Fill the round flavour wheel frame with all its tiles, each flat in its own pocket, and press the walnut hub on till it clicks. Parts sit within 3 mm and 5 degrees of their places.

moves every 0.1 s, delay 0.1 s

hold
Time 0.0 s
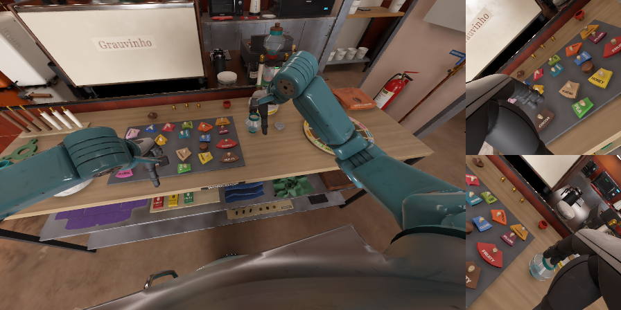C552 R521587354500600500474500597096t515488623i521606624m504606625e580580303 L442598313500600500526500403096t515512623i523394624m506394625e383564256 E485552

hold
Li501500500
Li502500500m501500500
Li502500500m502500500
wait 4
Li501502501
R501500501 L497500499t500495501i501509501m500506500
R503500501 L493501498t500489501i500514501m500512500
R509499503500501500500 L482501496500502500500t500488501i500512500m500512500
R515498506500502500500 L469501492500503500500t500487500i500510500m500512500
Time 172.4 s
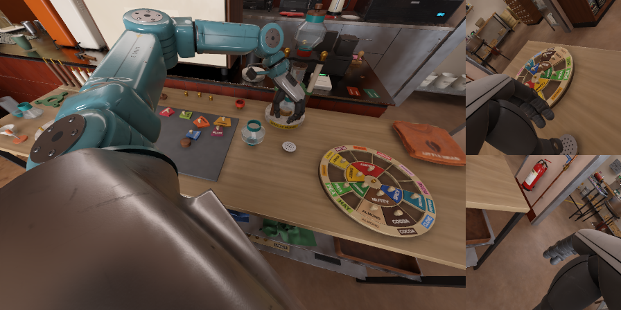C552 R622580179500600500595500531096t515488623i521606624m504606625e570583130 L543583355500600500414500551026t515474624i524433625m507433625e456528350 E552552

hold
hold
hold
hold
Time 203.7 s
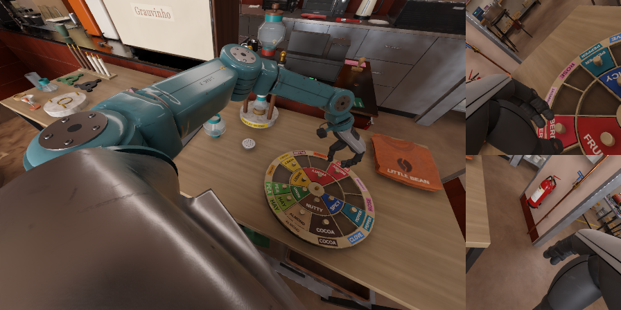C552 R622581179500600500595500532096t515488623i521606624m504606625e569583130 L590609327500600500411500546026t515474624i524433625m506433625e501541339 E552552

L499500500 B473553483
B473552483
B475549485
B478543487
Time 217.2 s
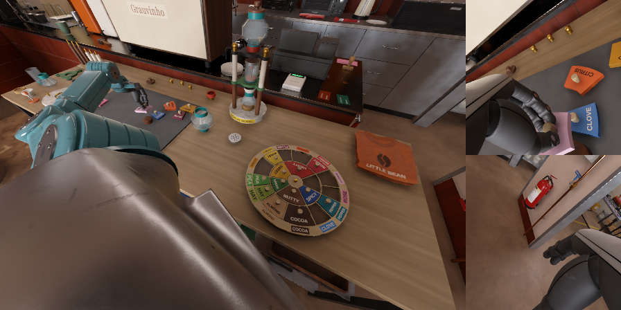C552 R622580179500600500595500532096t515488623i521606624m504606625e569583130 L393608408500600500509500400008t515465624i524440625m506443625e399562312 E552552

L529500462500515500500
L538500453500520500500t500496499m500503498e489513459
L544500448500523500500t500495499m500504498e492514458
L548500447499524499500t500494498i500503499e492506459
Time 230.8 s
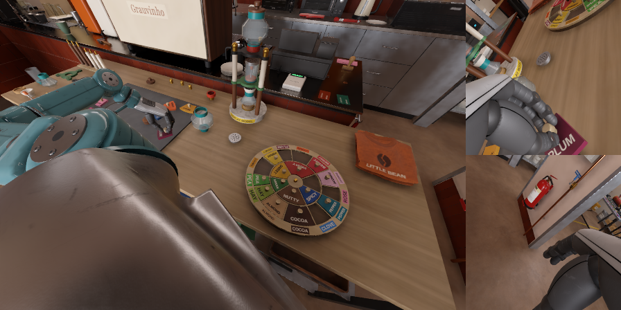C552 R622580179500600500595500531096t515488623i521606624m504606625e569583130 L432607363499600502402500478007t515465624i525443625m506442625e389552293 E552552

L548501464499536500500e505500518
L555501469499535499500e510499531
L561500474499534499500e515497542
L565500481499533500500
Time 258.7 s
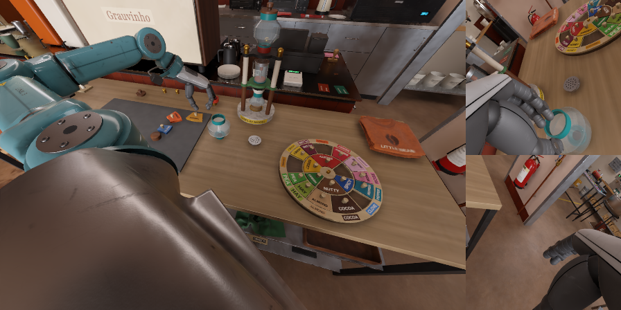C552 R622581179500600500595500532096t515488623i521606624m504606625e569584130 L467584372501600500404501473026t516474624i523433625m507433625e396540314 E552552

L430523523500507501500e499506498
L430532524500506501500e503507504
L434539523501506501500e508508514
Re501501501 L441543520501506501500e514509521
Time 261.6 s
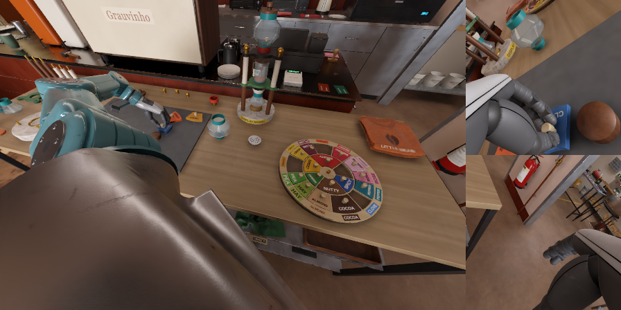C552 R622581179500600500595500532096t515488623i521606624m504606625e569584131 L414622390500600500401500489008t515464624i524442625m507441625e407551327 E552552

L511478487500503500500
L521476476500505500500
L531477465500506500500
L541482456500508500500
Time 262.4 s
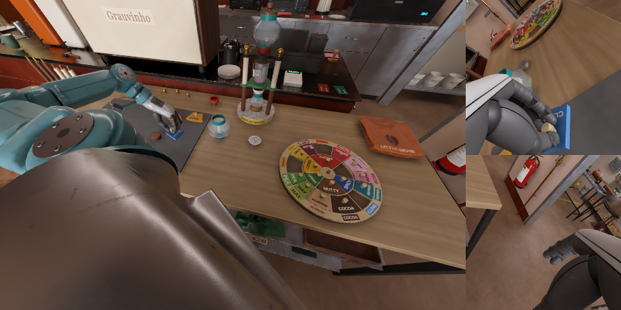C552 R622581179500600500595500531096t515488623i521606624m504606625e569584131 L438608364499600501400499507008t515464624i524442625m506441625e392546304 E552552

L559501453499510498500
L561500455499510498500
L562500457499509499500e509497522
L564501458499508499500e517497534
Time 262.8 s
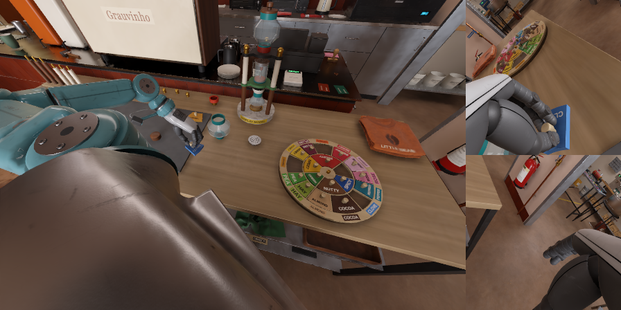C552 R622581179500600500595500531096t515488623i521606624m504606625e569584131 L463608344499600501402499520007t515464624i523442625m506441625e391544304 E552552

L565501461499508499500e525496545
L566501463499508499500e535496554
L568500466500508499500
L569500468500507499500
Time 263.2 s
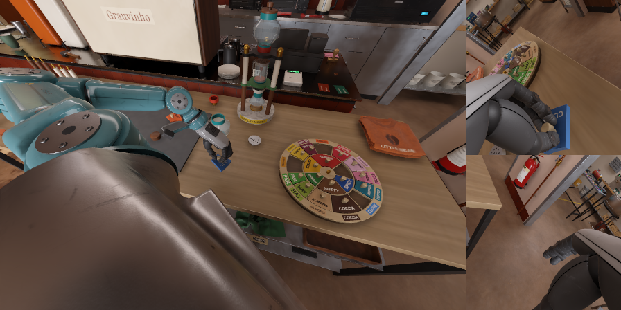C552 R622581179500600500595500531096t515488623i521606624m504606625e569584131 L490608328499600501405499532007t516464624i523442625m506441625e401542321 E552552

L570500471499506499500
L570500474499506499500e584492547
L571500476500506499500
L573500479501505499500
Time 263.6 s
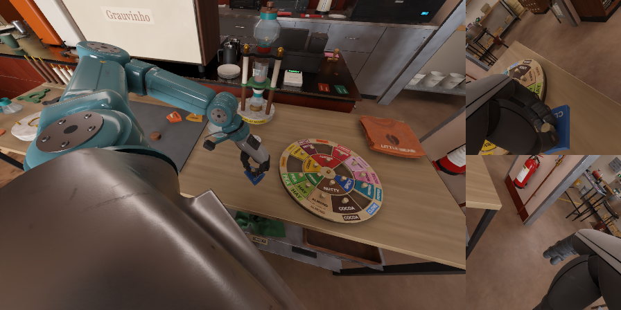C552 R622580179500600500595500531096t515488623i521606624m504606625e569584130 L519608315500600500409500541007t516464624i523442625m506441625e431540345 E552552

L574501481500505500500
L574501484500505500500
L574500487500504499500e577499492
L575500490501503499500
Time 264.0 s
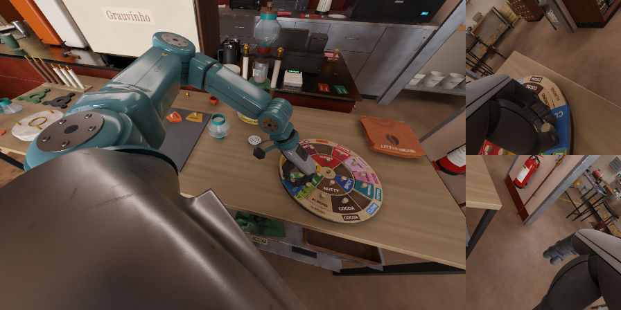C552 R622581179500600500595500531096t515488623i521606624m504606625e569584131 L549608307499600500412499548007t516464624i523442625m506441625e467539351 E552552

L576500492501503499500
L575501494
L572504497501502499500
L565509499
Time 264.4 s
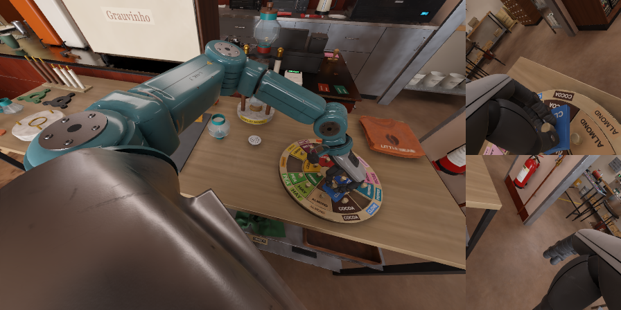C552 R622581179500600500595500531096t515488623i521606624m504606625e569584131 L580608303499600499414500551007t516464624i523442625m506441625e496541342 E552552

L552514500501501499500
L536517500
L521517501
L510513502
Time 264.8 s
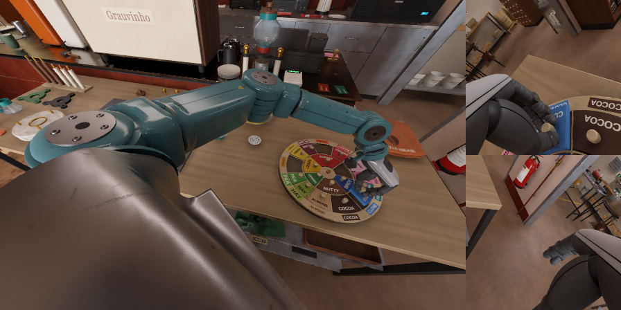C552 R622581179500600500595500531096t515488623i521606624m504606625e569584131 L602613302499600500415500553007t516464624i523442625m506441625e514550328 E552552

L504508501
L501504500
hold
hold
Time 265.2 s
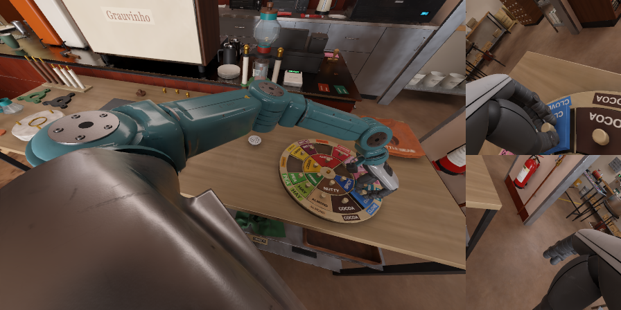C552 R622581179500600500595500532096t515488623i521606624m504606625e569584131 L605618302500600500415500553007t516464624i523442625m506441625e516553325 E552552

hold
hold
L500500500500504500500
L500502500500506500500
L500504499500505500500
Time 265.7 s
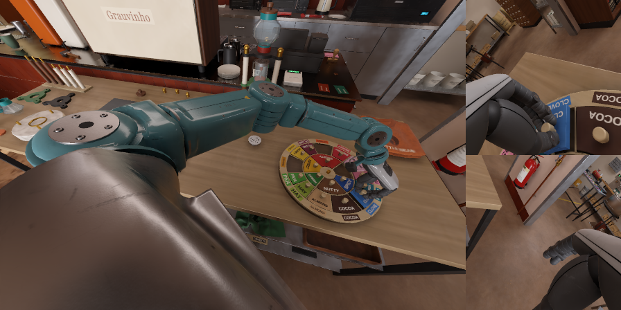C552 R622581179500600500595500532096t515488623i521606624m504606625e569584131 L605618302500600500417500556007t516464624i523442625m506441625e517553324 E552552

L500504500
L500505500
L500505500
L500506500e502500498
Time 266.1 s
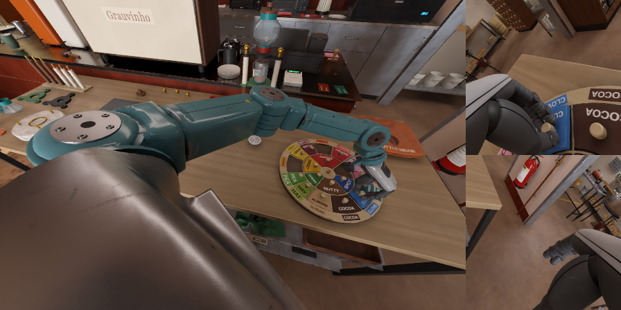C552 R622581179500600500595500532096t515488623i521606624m504606625e569584131 L605620302500600500418500558007t516464624i523442625m506441625e517555323 E552552

L500505500
L501504500t500495499i499505498
hold
L500501500
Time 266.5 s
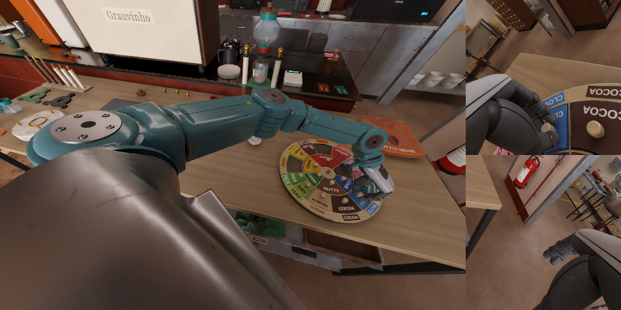C552 R622581179500600500595500532096t515488623i521606624m504606625e569584131 L605622302500600500419500558008t515464624i523443625m506441625e518556322 E552552

hold
hold
hold
hold
hold
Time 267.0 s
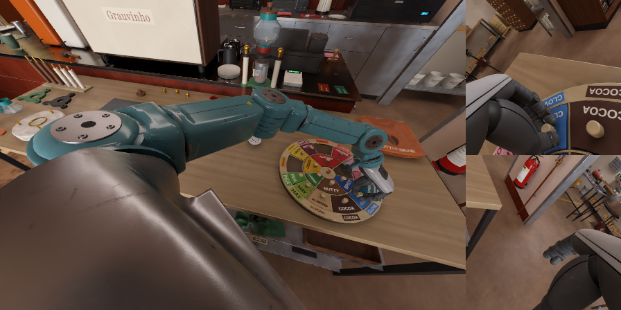C552 R622581179500600500595500532096t515488623i521606624m504606625e569584131 L605622302500600500418500558008t515465624i523443625m506441625e518556322 E552552

L499500501
hold
hold
hold
Lt500497499i500502500m500501500
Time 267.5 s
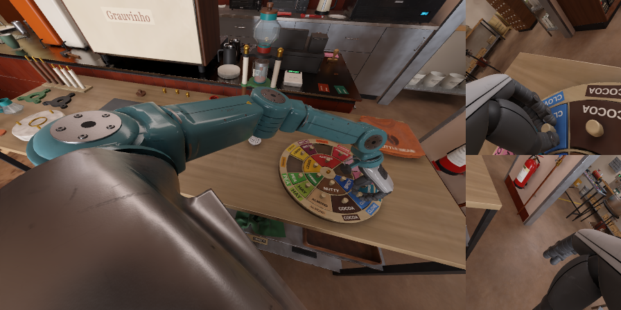C552 R622581179500600500595500532096t515488623i521606624m504606625e569584131 L605622302500600500418500558007t515465624i523443625m506441625e518556322 E552552

Lt500501500i500501500m500501500
Li500499500m500499500
Lt500502500i500498500m500498500
Lt500502500i500498500m500497500
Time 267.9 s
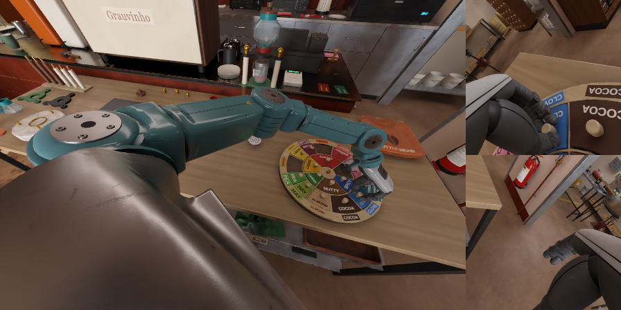C552 R622581179500600500595500532096t515488623i521606624m504606625e569584131 L605622302500600500418500558010t515466624i524442625m506440625e518556322 E552552

Lt500503500i500497500m500497500
Lt500506500i500493500m500494500
Lt500506500i500493500
hold
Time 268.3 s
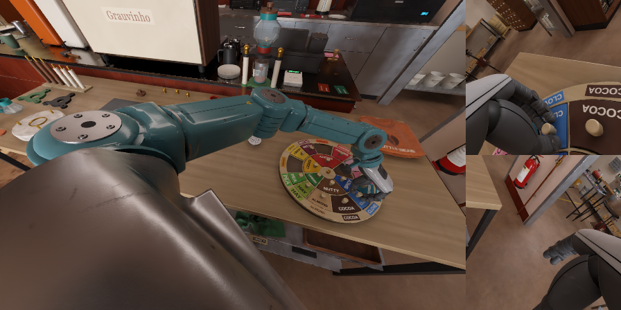C552 R622581179500600500595500532096t515488623i521606624m504606625e569584131 L605622302500600500418500558020t515471624i524436625m506435625e518556322 E552552

hold
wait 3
L500499500
L500496500
L500491500
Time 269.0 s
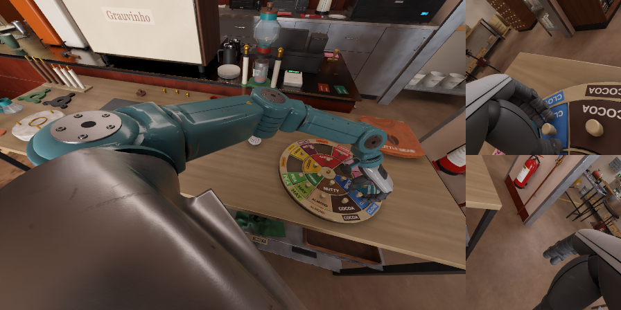C552 R622581179500600500595500532096t515488623i521606624m504606625e569584131 L605622302500600500418500558025t515473624i524433625m506433625e517556322 E552552

L500482500
L500472499
L500463500
L500456500
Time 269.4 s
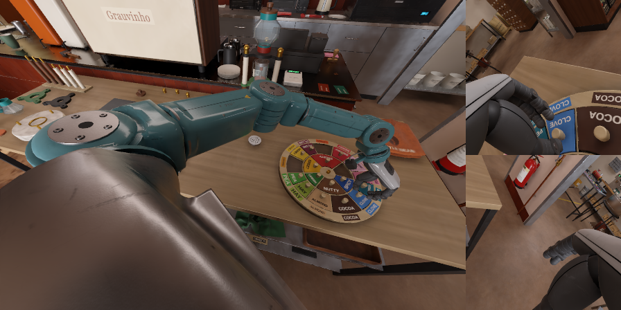C552 R622581179500600500595500532096t515488623i521606624m504606625e569584131 L605614302500600501418500558025t515473624i524433625m506433625e517552325 E552552

L500454500e499472506
L500455500e500472504
L500459500e498476503
L500465500
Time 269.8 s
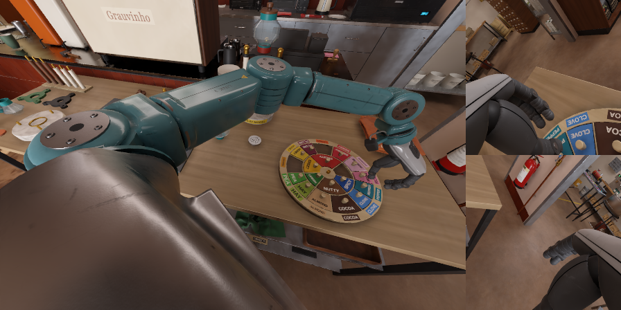C552 R622581179500600500595500532096t515488623i521606624m504606625e569584131 L605596302500600501418500558025t515473624i524433625m506433625e516541327 E552552

L500474500
L500485499
L500494500
hold
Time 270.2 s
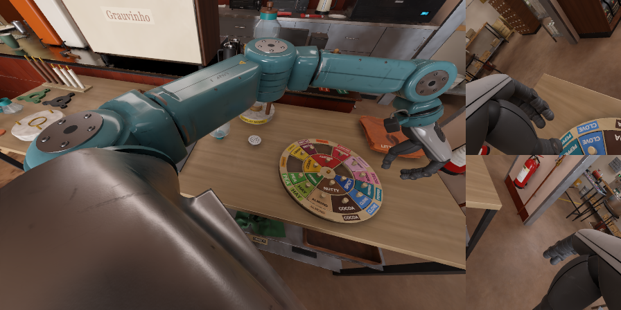C552 R622580179500600500595500531096t515488623i521606624m504606625e569584131 L604584302500600501418500558025t515473624i524433625m506433625e516534328 E552552

hold
hold
B498504504
B494515514
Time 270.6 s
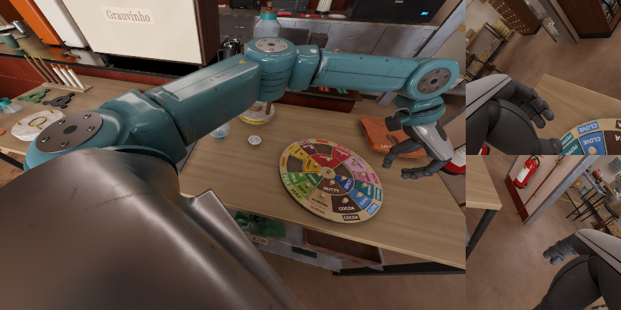C552 R622581179500600500595500532096t515488623i521606624m504606625e569584131 L604583302500600501418500558025t515473624i524433625m506433625e516534328 E552552

B488529528
B482541540
B479547547
B479547548
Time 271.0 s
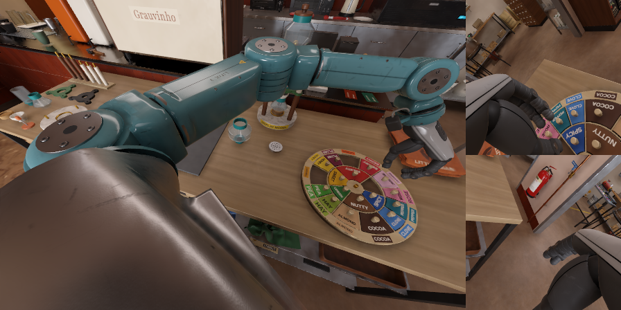C552 R622581179500600500595500532096t515488623i521606624m504606625e570584127 L604584302500600501418500558025t515473624i524433625m506433625e520534325 E552552

B481542542
L501500498 B485532532
B492518519
B497508509
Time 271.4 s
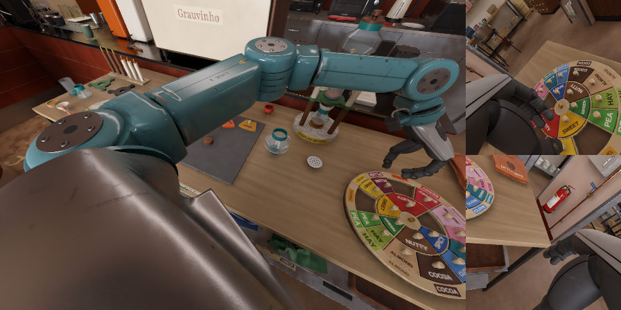C552 R622580179500600499595500531096t515488623i521606624m504606625e570584129 L605583302501600500418500558025t515473624i524433625m506433625e518534326 E552552

L504501498500500501500 B498512512
B496527524
B493542537
B490551545
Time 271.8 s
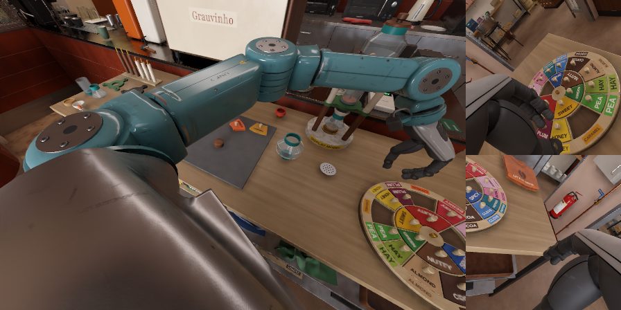C552 R622581179499600500595501532096t515488623i521606624m504606625e569584128 L604583302500600500419499558026t515473624i524433625m506433625e518534326 E552552

B489553547
B490547543
B493537534
B496523521
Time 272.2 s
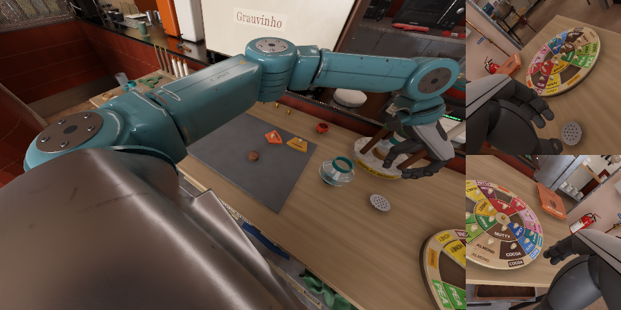C552 R622580179500600500595500531096t515488623i521606624m504606625e570584127 L605583302500600500418500558026t515473624i524433625m506433625e519534325 E552552

hold
hold
hold
hold
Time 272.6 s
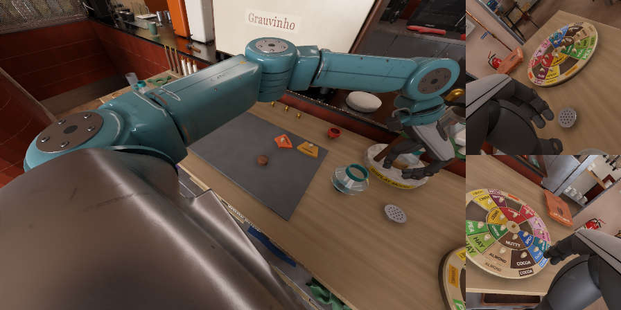C552 R622581179500600500595500531096t515488623i521606624m504606625e569584131 L604583302500600500419500558026t515473624i524433625m506433625e515535328 E552552

hold
hold
hold
hold
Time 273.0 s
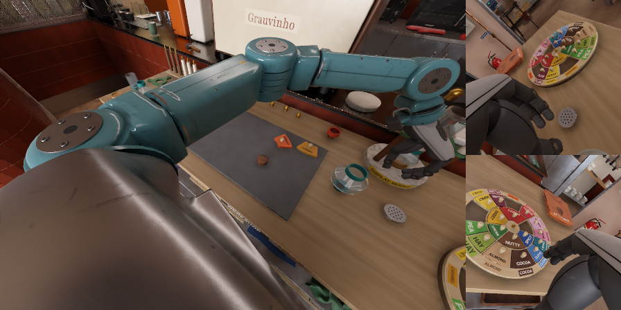C552 R622581179500600500595500531096t515488623i521606624m504606625e569584131 L605583302500600500418500558026t515473624i524433625m506433625e516534327 E552552

hold
L497500501
L493500503501501500500
L482500510501504500500
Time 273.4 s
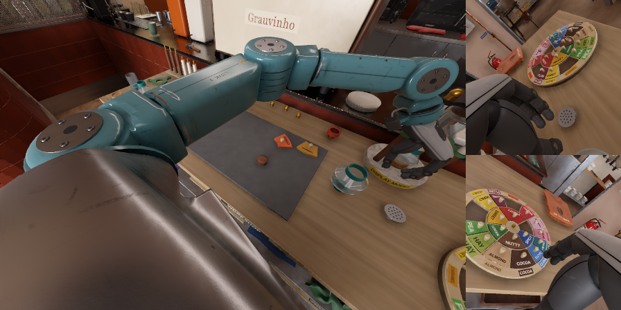C552 R622581179500600500595500532096t515488623i521606624m504606625e569584131 L604583302500600500418500558026t515473624i524433625m506433625e515534328 E552552

L469500517500506500500
L453500524499509500500
L441500530500511500500e450502534
L433500534500512501500e441502532
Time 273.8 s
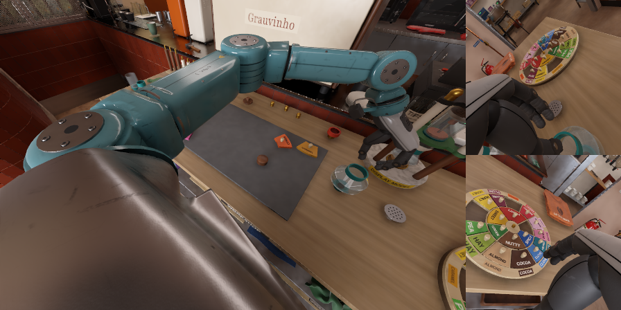C552 R622581179500600500595500532096t515488623i521606624m504606625e569584131 L588583310501600501425500566026t515473624i524433625m506433625e504535337 E552552

L430500536500513501500e440503526
L429500536499514501500e439505520
L429499537499514501500e440504514
L428500537500514501500e441504508
